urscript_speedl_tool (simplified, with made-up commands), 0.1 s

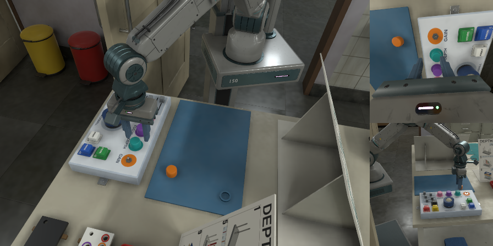R -120 552 472, 0 100 0, -97 0 22, 41. Camera 645, 1 73 68, 100 -1 0

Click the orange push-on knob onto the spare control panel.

speedl(in_tool([0.077, -0.197, 0.041, 0.00, 0.00, 0.00]), a=5)
rq_move(161)
